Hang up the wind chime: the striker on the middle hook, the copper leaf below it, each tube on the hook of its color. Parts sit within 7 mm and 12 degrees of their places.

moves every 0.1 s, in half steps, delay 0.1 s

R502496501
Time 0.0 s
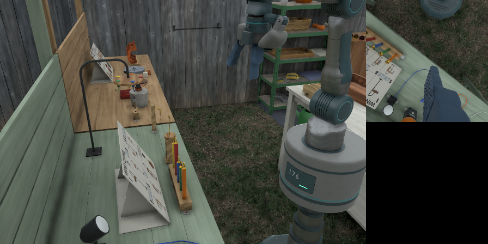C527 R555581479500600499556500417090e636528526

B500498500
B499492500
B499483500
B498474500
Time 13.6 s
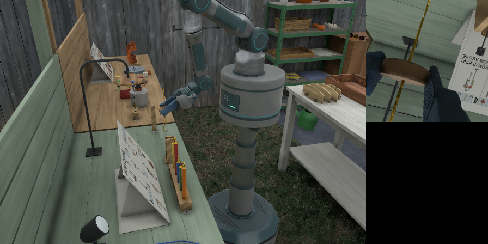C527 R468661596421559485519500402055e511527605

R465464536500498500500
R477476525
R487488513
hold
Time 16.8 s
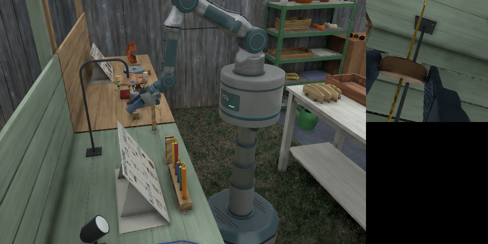C527 R428664600421559483520500402059e502534618

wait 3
R507498498500500500513
R515498494
R527498499
R536498506
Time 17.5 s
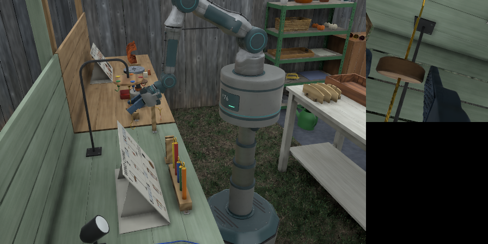C527 R430664599421559484520500402072e502533617

R551498513
R562498520
R574500533500498497500
R580506548501498493494
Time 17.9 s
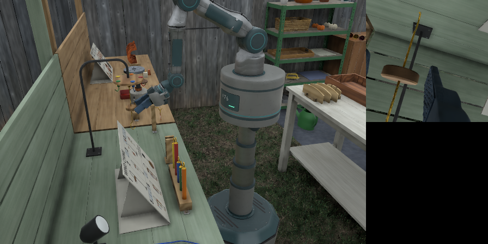C527 R440664601421559484520500402072e503532616

R574512574502498488500
R563518590503496487500
R554524604503498487500
R551528604504500485500
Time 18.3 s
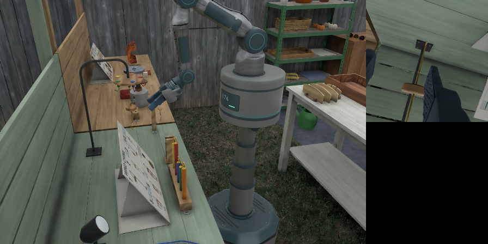C527 R457667617426565483523500403066e501530630

R551536599501500486500
R549546595503500487500
R547560591503502487500
R545566584502502488500
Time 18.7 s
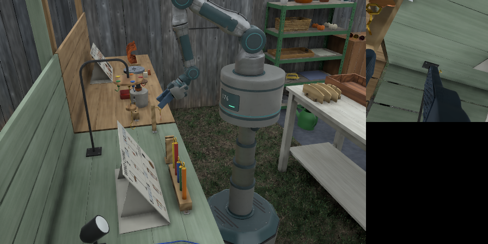C527 R467675637432572484523500403066e496536651

R538566570502502491500
R530560555502502494500
R521546538502502494500
R512532523
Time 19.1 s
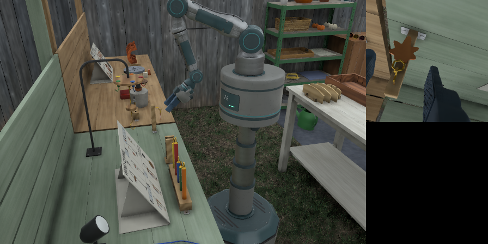C527 R475689651436576486521500402066e493549666

R505516512
hold
hold
hold
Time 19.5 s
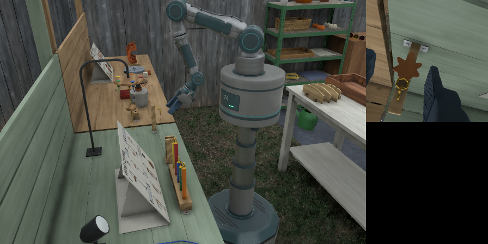C527 R477692653437576486521500402066e493551668

hold
R483508499
R468518497
R451530493
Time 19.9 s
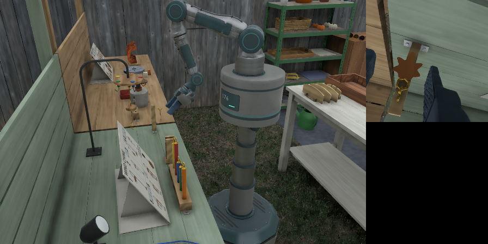C527 R475693653437576486521500402066e493551668

R445536491501502498500
R448536491
R457530493
R464522499
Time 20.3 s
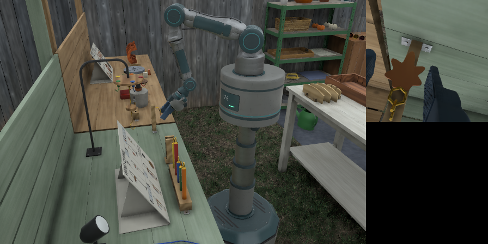C527 R464701651437577487520500402066e490557662

R473514504
R486506504
hold
hold
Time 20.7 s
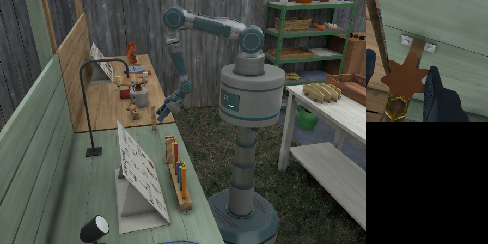C527 R461703651437577487520500402066e489559662

R497500500500500500479
hold
hold
hold
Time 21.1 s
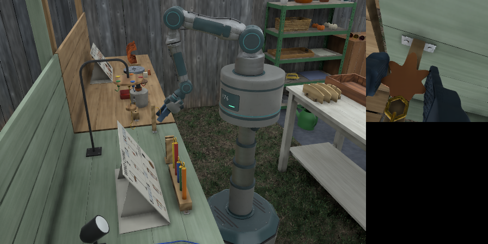C527 R461703651437577487520500402050e489559662

hold
R499498502500500500494
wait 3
R499492502
R502484501
R509480502
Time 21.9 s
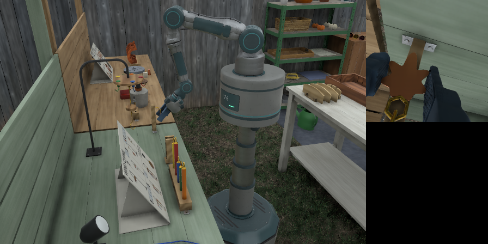C527 R461701651437577487520500402050e489558662

R517480504
R523482506
R529484506
R541488500
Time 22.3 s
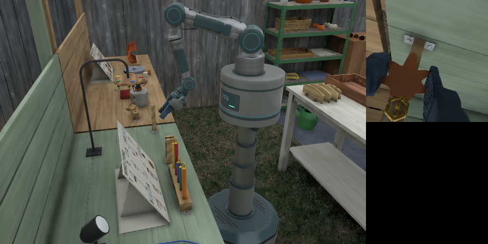C527 R466698652437577487520500402050e491555664

R550492487498502499500
R534502453
R504514420500502500500
R467518405
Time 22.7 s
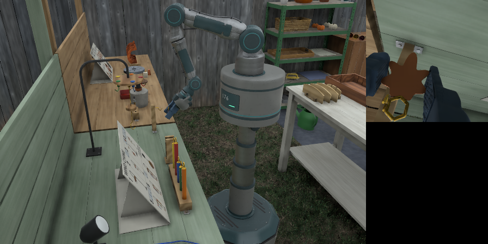C527 R473698644437577488519500402050e488557654

R442514411
R427508419500498500500
R420506427
R419504428
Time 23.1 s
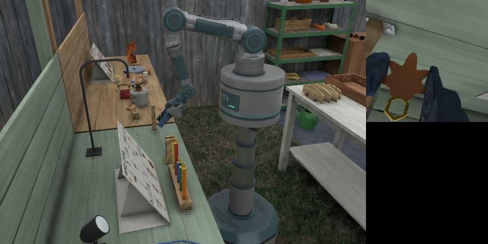C527 R459701626437577488519500402050e489557633

R419502431500498500500
R427500440
R437500454
R454500468
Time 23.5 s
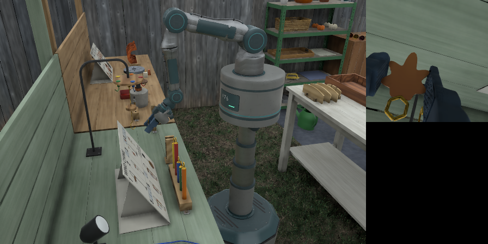C527 R444702613437577487520500402050e490557623

R469500477
R485498490
R494498498
hold
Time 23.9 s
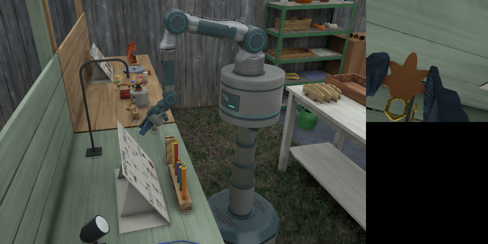C527 R440702610437577487520500402050e490558621

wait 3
R490498490
R482500475
R473500467
R467502468
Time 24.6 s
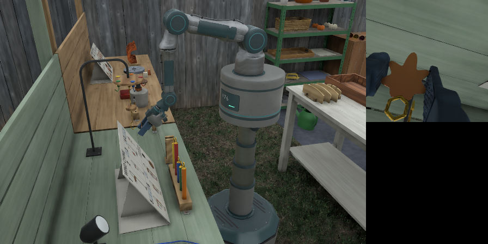C527 R438702606437577487520500402050e491559618

R465502479
R470506489
R475508495
R480512499
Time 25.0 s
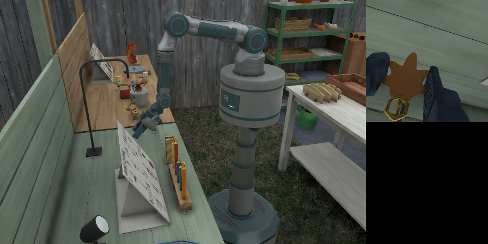C527 R431703602437577487520500402050e491561617

R484514500
R488514498
R497510495
R502504494
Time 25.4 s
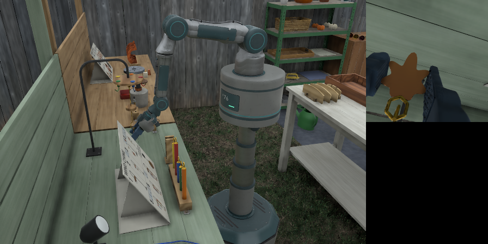C527 R428707601437577487520500402050e490565616

R505500497
hold
R500498503
hold
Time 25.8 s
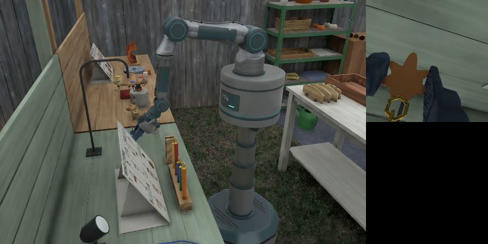C527 R429707600437577487520500402050e490565616

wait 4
R500496503
hold
hold
hold
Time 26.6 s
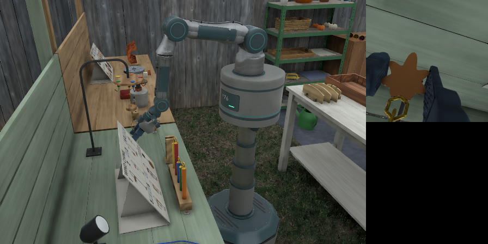C527 R429707601437577487520500402050e490565616

R499498502500500500510
hold
R500498500500500500516
R502498494
R501498493
hold
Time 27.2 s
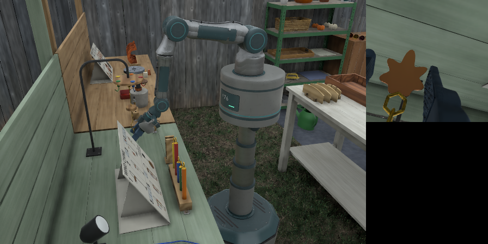C527 R429707600437576487520500402066e491565615

hold
hold
R516498506
R534498509
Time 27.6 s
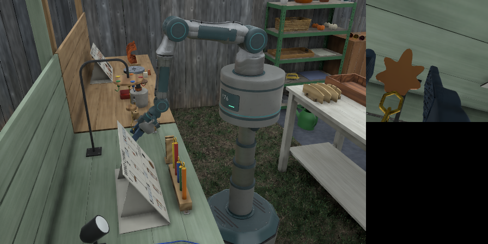C527 R430707600437577487520500402066e491565615

R554498513
R571496517
R587492523500500503500
R596484527499500507462
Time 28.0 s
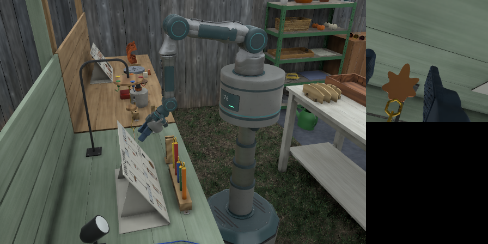C527 R444706603436576487520500402066e491562614

R601478526497502510500
R601474519496504515500
R601474503497508516500
R600476486497510516500
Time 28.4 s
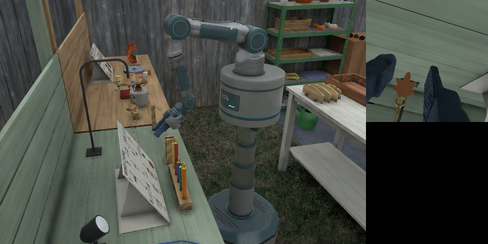C527 R465702606430570488517500402028e493563608

R596476468497510516500
R591478456499512514500
R581478442499514514500
R574478432500514513500
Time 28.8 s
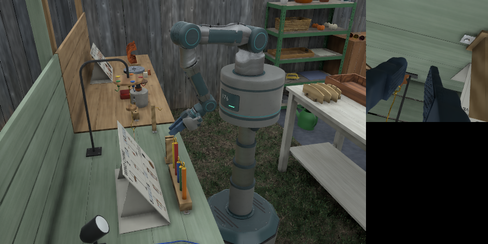C527 R484697597422563493509500400028e508568581

R565478421500514513500
R555478414501514511500
R545480407500514510500
R536480403501514508500
